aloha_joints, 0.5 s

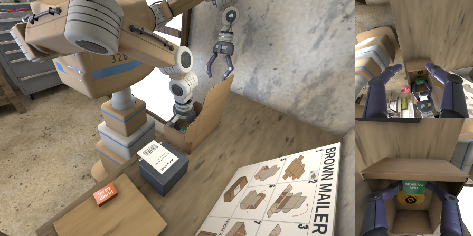R joints 113 5 -128 88 -44 22 6, 433 -81 884, 3 17 -99, -99 16 0, 46, tips 0 -31 146, 0 32 146. L joints 128 33 -118 101 -60 29 -30, 432 200 1015, 9 -26 -96, 97 -18 14, 52, tips 0 35 146, 0 -34 147. Torso joints 471. Base. Camera 622 -508 1357, -36 67 -65, 85 52 7
[2.233, 0.577, -2.061, 1.758, -1.045, 0.504, -0.515, 0.41, 0.000, 0.035, 0.146, 0.000, -0.034, 0.147, 1.974, 0.090, -2.228, 1.535, -0.772, 0.380, 0.099, 0.36, 0.000, -0.031, 0.146, 0.000, 0.032, 0.146, 0.471, 0.000, 0.000, 0.000]

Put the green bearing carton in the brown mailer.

[2.229, 0.578, -2.062, 1.760, -1.043, 0.500, -0.515, 0.41, 0.000, 0.035, 0.146, 0.000, -0.034, 0.147, 1.885, 0.099, -2.197, 1.504, -0.806, 0.314, 0.054, 0.25, 0.000, -0.013, 0.141, 0.000, 0.006, 0.138, 0.473, 0.000, 0.000, 0.000]
